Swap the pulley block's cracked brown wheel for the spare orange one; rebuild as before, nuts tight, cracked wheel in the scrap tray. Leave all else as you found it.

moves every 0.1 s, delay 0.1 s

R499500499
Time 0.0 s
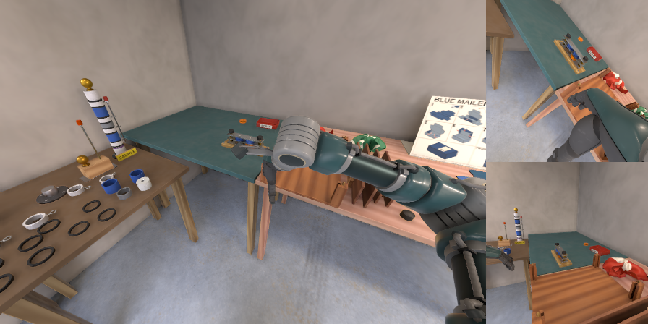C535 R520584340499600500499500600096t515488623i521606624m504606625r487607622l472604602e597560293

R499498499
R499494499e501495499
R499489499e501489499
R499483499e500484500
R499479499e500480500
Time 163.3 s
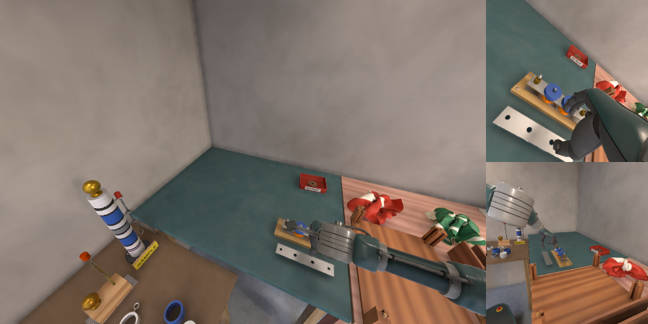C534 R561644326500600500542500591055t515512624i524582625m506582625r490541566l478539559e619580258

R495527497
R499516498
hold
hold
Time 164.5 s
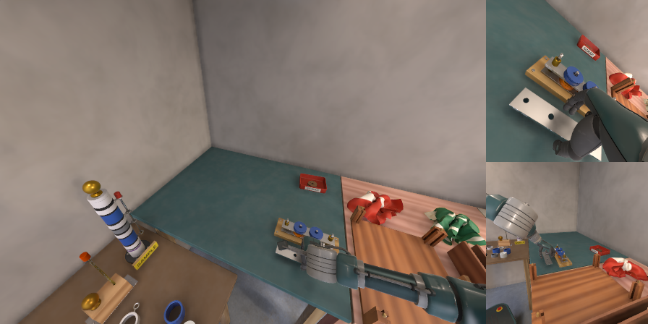C534 R558663324500600500541500591055t515511624i524582625m506582625r490541566l478539559e615588260

R499500499t500503500i500497500m500497500
Rt500506500i500495500m500495500
Ri500495500
R499499499t500505500i500495500m500495500
Rt500504500i500495500m500495500
Ri500495500m500495500
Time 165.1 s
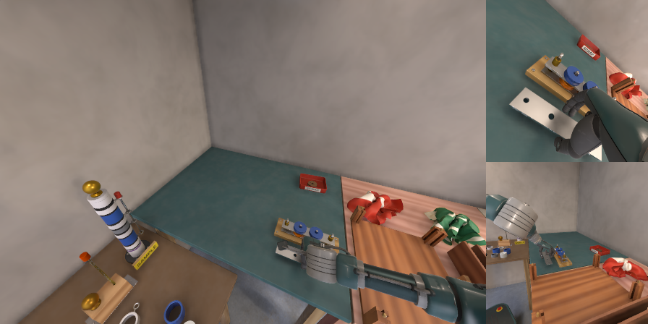C534 R558663324500600500541500591045t515517624i524577625m506577625r490541566l478539559e615588260

Rt500504500i500495500m500495500
Rt500499500i500495500m500495500
Rt501505499i500498499m500498499
Rt502517497i499493499m500494498r500500498l501501498
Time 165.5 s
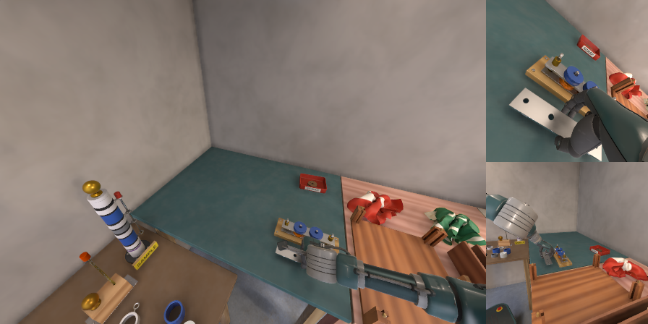C534 R558663324500600500541500591039t515518624i524572626m506572625r490541566l478539559e615588260

Rt503529492i499490497m500491496r500500497
R499499499t502529492i498487497m500488496l501501497
R499496499t502529492i498485496m500486495r500500497
R499491499t502527492i498484496r500500497l500500498
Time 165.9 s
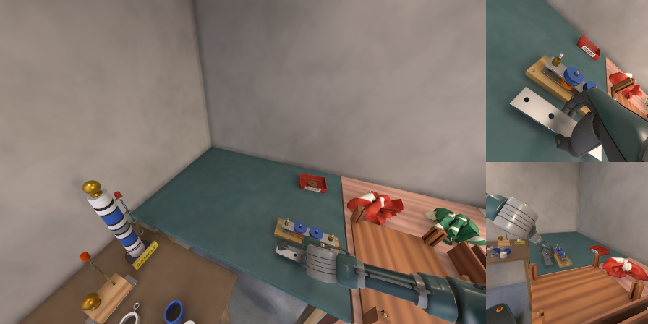C534 R558663324500600500541500591036t515521624i524572625m506572625r490541563l479540557e615588260

R499480499l500500498
R499468500t502528492r500500497l500500498
R501456503
R504452509r500501497l500501498
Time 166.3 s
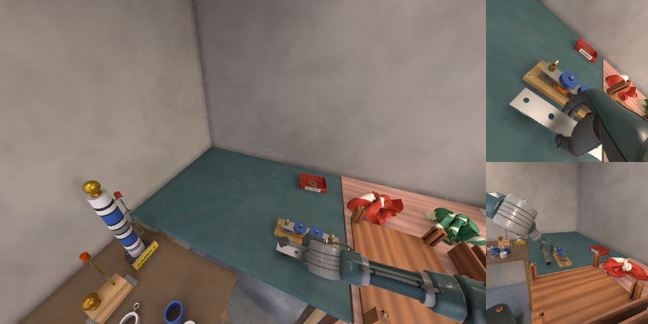C534 R558656324500600500541500591035t515521624i523572625m507572625r490540560l479540555e617585260

R510466525e502485504
R516485540e497492511
R518497546r499501498l500501498e495498513
R517501541
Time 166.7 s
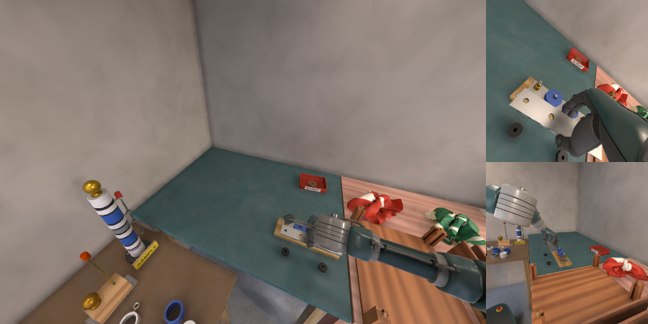C534 R562642334500600500541500591035t515521624i523571625m507572625r491541558l479541553e618579262

R512506529500500500500
R507510518
R502508507
hold
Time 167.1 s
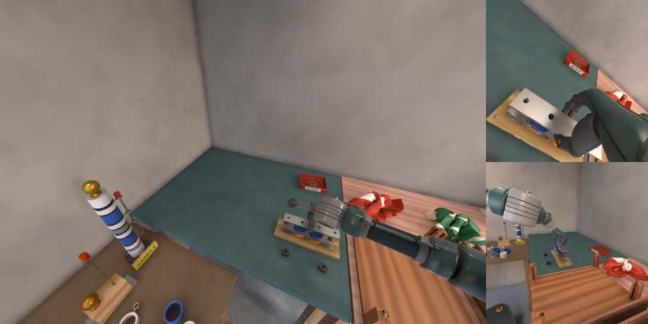C535 R568644347499600499541501591035t515521624i523571625m507572625r490542556l478542551e615581266

hold
R499499499
hold
R499500500
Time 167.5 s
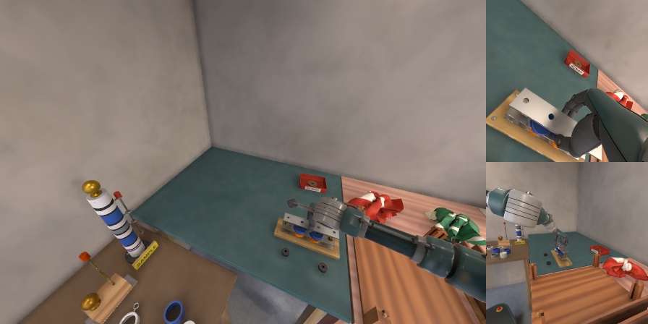C534 R568645348500600500541500591035t515521624i523571625m507572625r490542556l478542551e615581266

R499502499501501499500
R499504499
R498504499
R498504499
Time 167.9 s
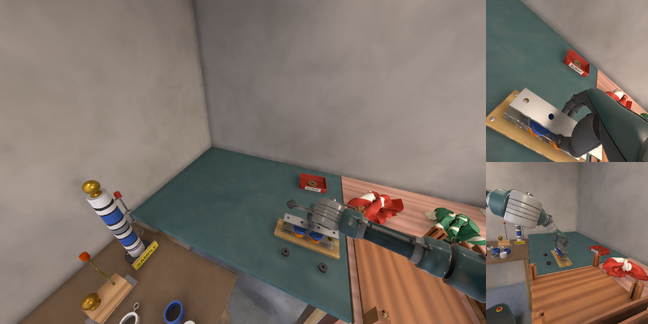C535 R568646348501600500542499591035t515521624i523571625m507572625r490542556l478542551e615582266

R499505499
R499505499
R499505499
R499505499
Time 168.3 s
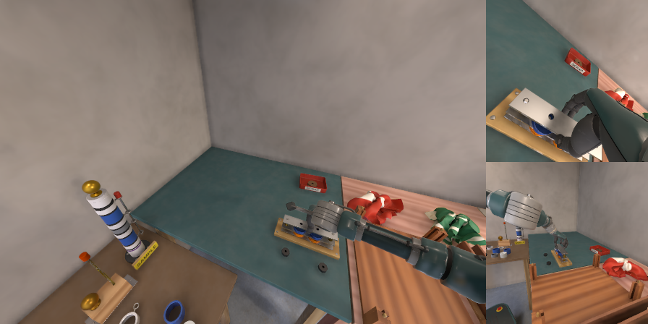C535 R568649348500600500542499591035t515521624i523571625m507572625r490542556l478542551e614583266

R499505499
R499505499
R499499499
hold
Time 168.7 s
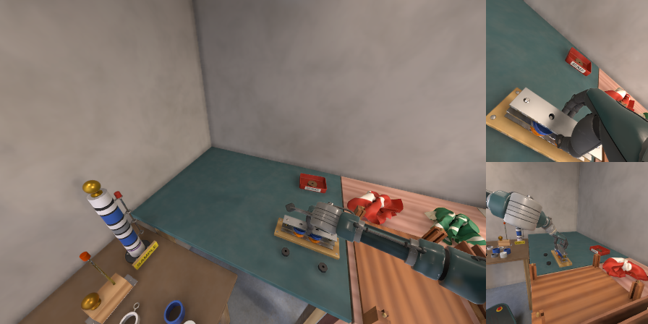C534 R568650349501600501542499591035t514521624i523571625m507571625r490542556l478542551e614584267

hold
hold
hold
hold
R501500498
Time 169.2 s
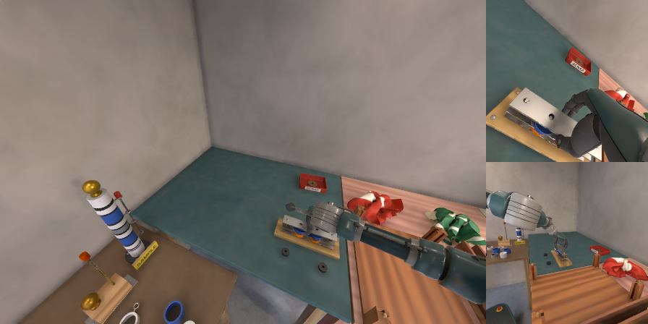C534 R568650348500600500542499591035t514521624i523571625m507572625r490542556l478542551e614583267

hold
R501500500
R500499501t504529492i499486497r500501500
R498499499
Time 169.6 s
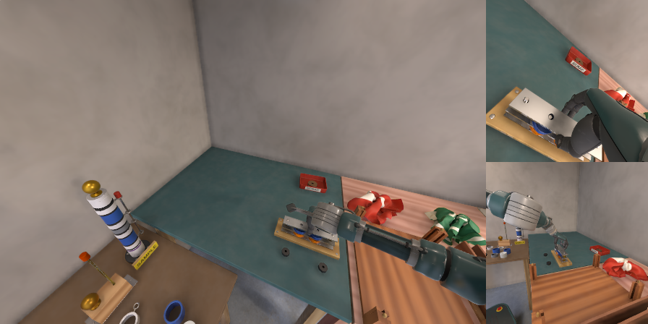C534 R569650348500600500542500591035t515521624i523571625m507571625r490542556l478542551e614583266

R498499498
R498500498
R499500499
R499502500
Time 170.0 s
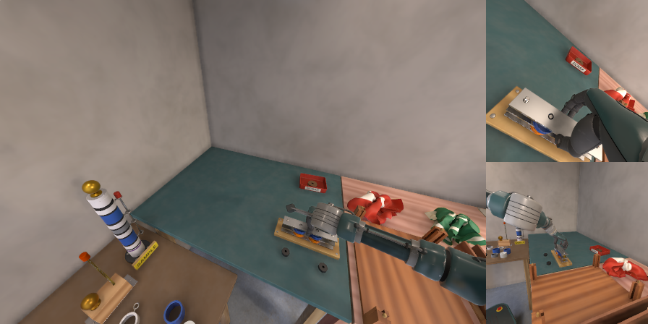C535 R568650348501600500542499591035t515521624i524571626m507571625r490543556l478542551e614584266

R499503500
hold
hold
Rt501515497i499493498m499493498
Rt499500500i500499500m500499500
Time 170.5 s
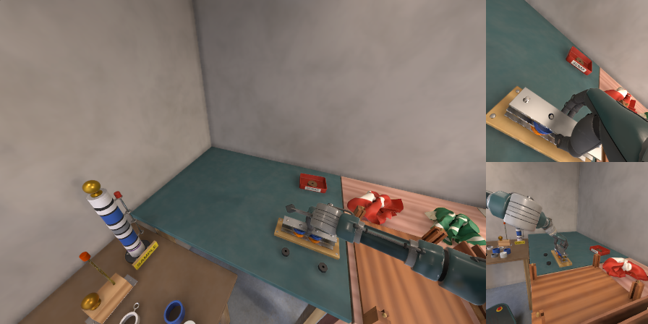C534 R569651348500600501542499591036t515520624i524571625m506572625r490543556l478542551e614584266

Rt500499500i500501500m500501500
Rt500499500i500502500m500502500
Rt500499500i500503500m500502500
R499498499t500498500i500503500m500503500
R499491499t500492500i500508500m500508500r500499502l501498502
R498483498t500494500r500498506l501497503
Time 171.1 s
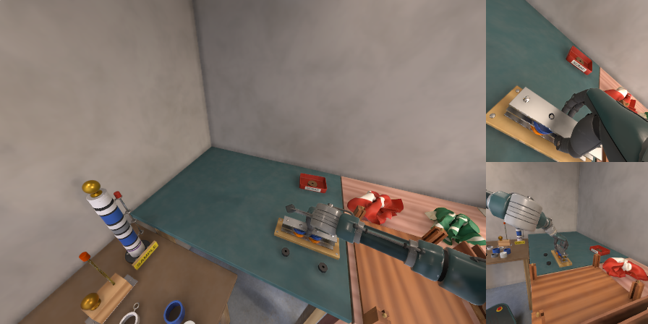C534 R568651348500600500542500591042t515517625i524575625m506574625r490543556l478542551e614584266

R491481493500498500500m500505500r500499505l500499504
R481484487500496500500r500499503l500499503
R468490479500494500500r500500502
R458496474500493500500t500505500i500497500m500498500r500499505l501499505
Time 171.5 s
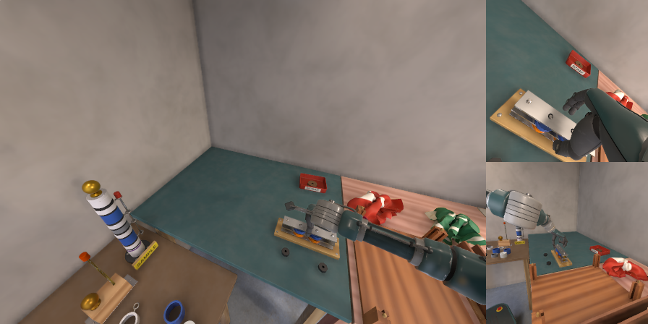C534 R565645346500600500539499592054t515512625i524581625m507581625r490541561l478540555e615582266

R454501471500492500500t500506500i500495500m500495500e492508510
R456505472500492500500e491509511
R468517479500493500500t500507499i499497500r500500501l500501500
R481530487499495500500t500501500i500499500l500501500
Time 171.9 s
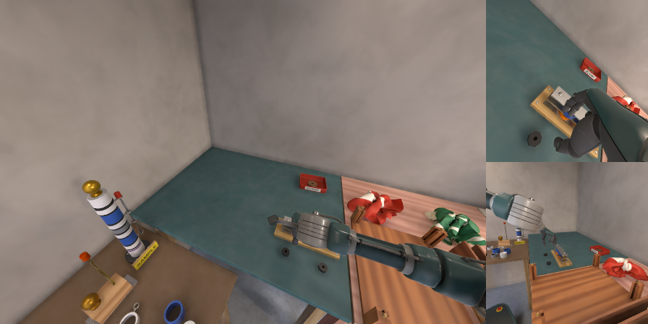C534 R547645335500600501529499596046t515517625i524577625m506577625r490540566l479538560e612586270

R492532494
R497526498
R499515499
R499505499
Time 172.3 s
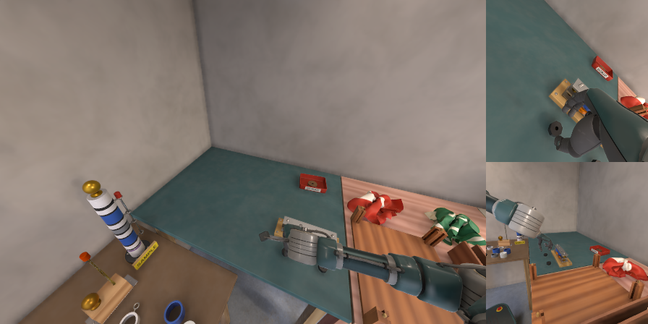C534 R543657332501600500525500597043t515518624i524576625m506576625r490540566l479539560e609592270

hold
hold
R501507499
R502515499500500501500
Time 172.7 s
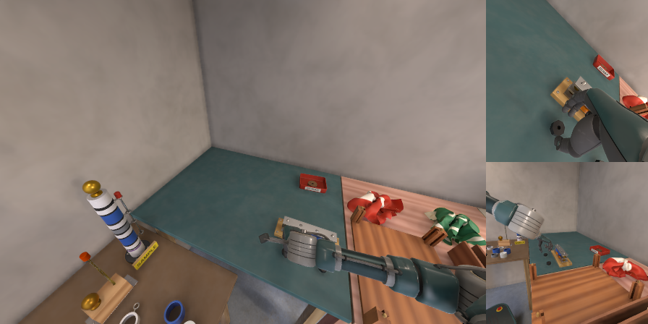C534 R543658332500600500525500597043t515518625i524576625m506576625r490540566l479539560e609593270

R501518499
R500514499
R499508499
hold
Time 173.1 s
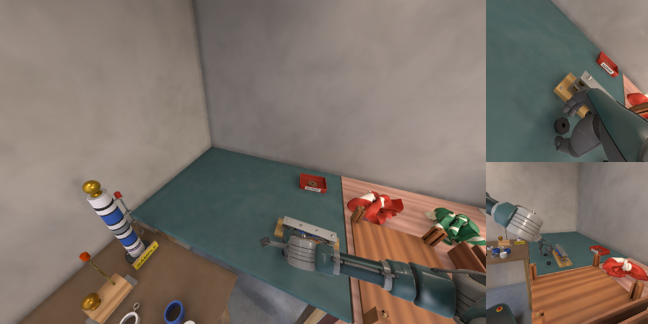C534 R543665332499600500525500597043t515518625i524576625m506576625r490540566l479539560e608595269

hold
hold
Rt500505500i500495500m500496500
R499500499
Rt500505500i500495500m500496500
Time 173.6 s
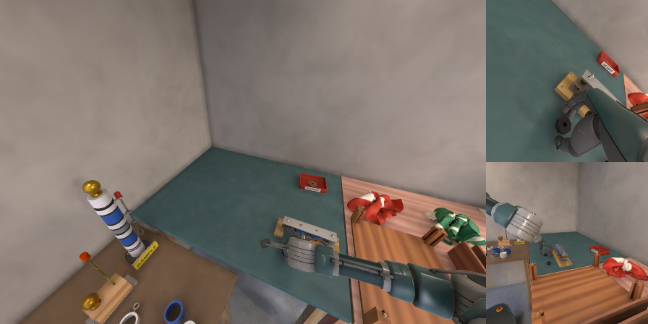C534 R543666332500600500524500597039t515520625i524574625m506575625r490540566l479539560e608595269

R499499499t500505500i500495500m500496500
Rt500504500i500495500m500496500
Rt500504500i500495500m500496500
Rt500505500i500494500m500496500
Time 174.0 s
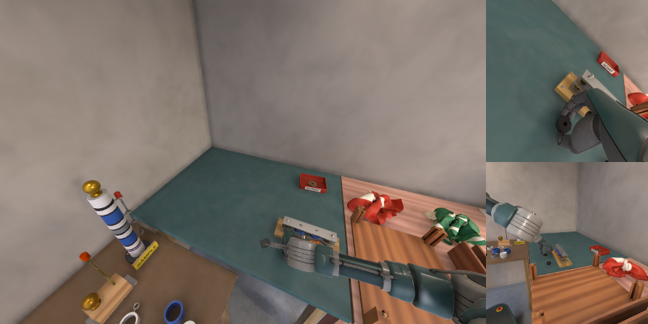C534 R543666332500600500525500597028t515525625i524568626m506570625r490540566l479539560e608595269

Rt500501500i500499500m500496501
Rm500496500
Rm500495500
Rt501507499i499495499m500499499
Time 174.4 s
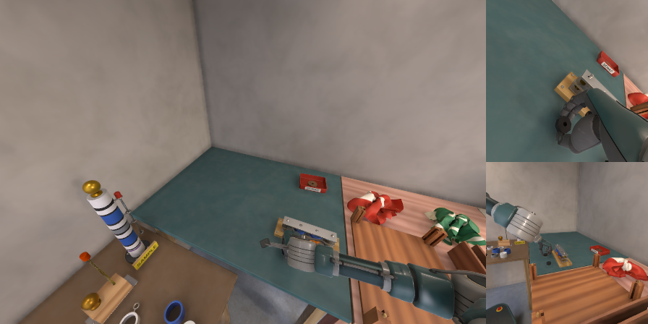C534 R543665332500600500525500597026t515525625i524567626m506566626r490540566l479539560e608595269

R499499499t501514496i499492498m500496498r500500498l500500498
R499497499t501516496i499492498r500500497
R499492499m500495498l501500497
R499481499t501513497r500500497e504489502
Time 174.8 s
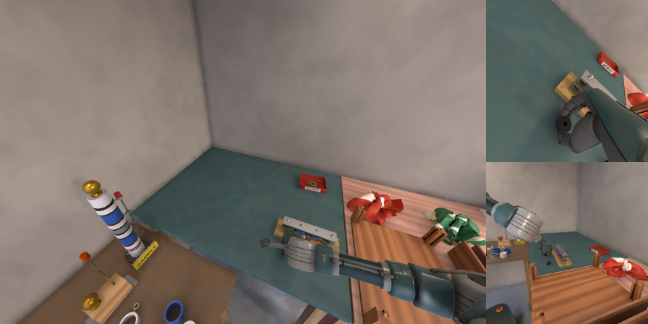C534 R543665332500600500525500597023t514527624i524566626m507565625r490540564l478539558e608595269

R499471499501499500500t502513497r500500497l501501498
R499460500501494500500l501500498
R500455501500489499500r500500497l500500498
R501461508500485499500
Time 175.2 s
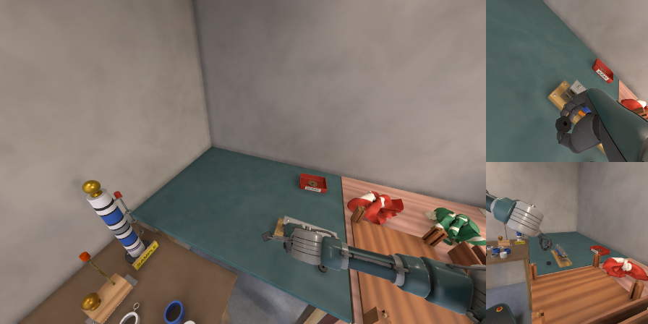C534 R543651332500600501519499598023t514527624i524566626m507565625r490540561l479540555e611590269

R502472517500482500500t502514496i499492498m499494498r500501497l500500498
R504486527499482500500r500501497l500501498
R506496535500483500500t502515496l500501498
R506502538500485500500t502515496i498491498r500501498l500501498
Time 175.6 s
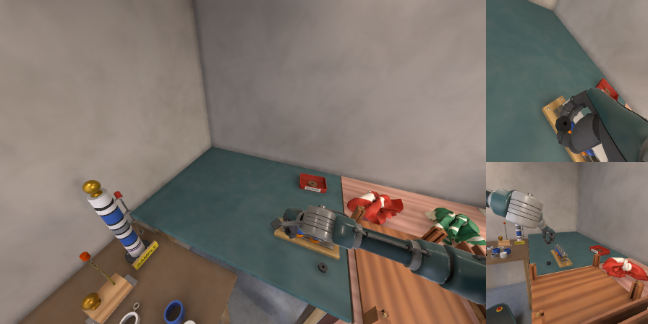C534 R545642341500600500495500600023t514528624i525566626m506565625r490541558l479540553e614582268

R506502537501488501500t502517495i498490497m500493497e494496512
R505501531t502518495i498489497r499501499l500501499
R504501523501498500500r499502499
R501500511
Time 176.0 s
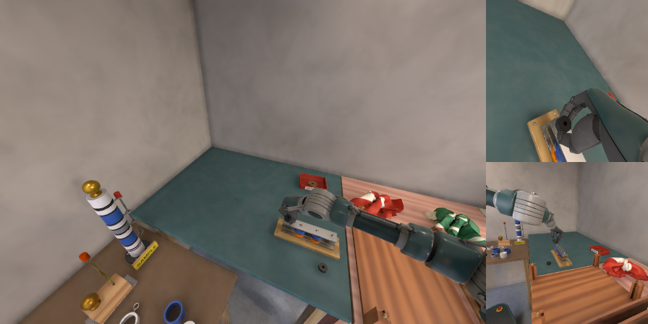C535 R548642355499600500481500598022t514528624i524566626m506565625r490542556l478541551e611581272

hold
hold
hold
R499500499
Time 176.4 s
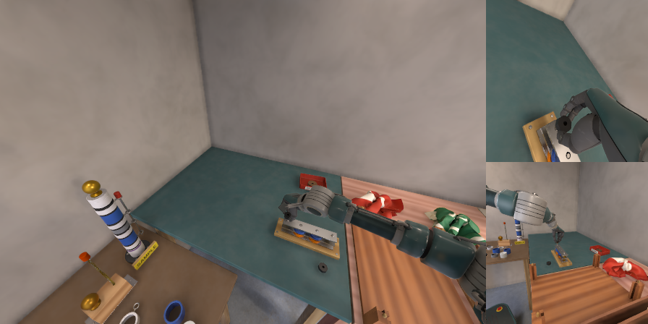C535 R548643357500600501481499598022t514528624i524566626m506565625r490543556l478542551e610581274

hold
R499501499
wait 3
R500500499
R501502498
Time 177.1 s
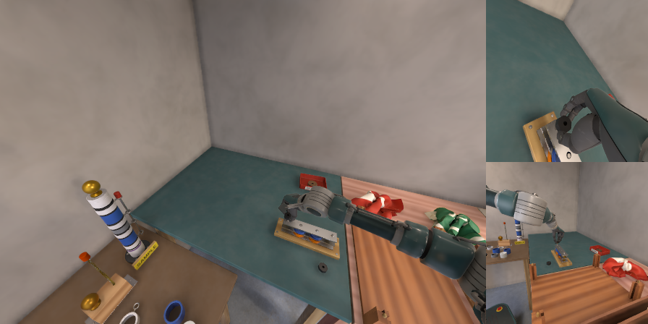C535 R548643357500600501481499598022t514528624i524566626m506565625r490543556l478542551e610581274

R501504498
R500505498
R499505499
R499505499
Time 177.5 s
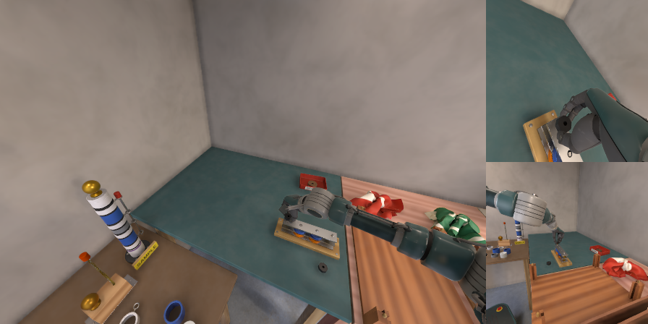C535 R549645357500600501481499598022t514528624i524566626m506565625r490543556l478542551e611582274

R499505499
R499504499
R499499499
hold
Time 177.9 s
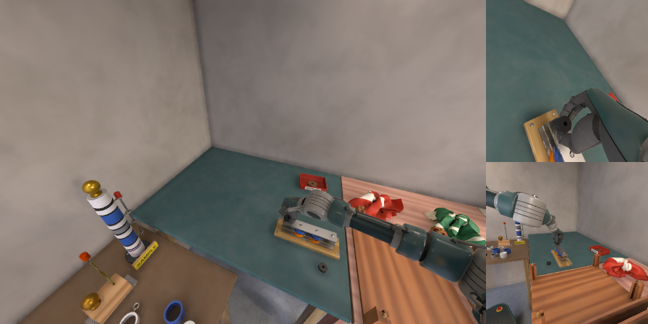C534 R549646357500600501481499598022t514528624i524565626m506564625r490543556l478542551e610583274

hold
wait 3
Rt503517496m500494499
R499500498499500500500t502508498i499495498m500497499
R499500497t500499500i500501500m500500499
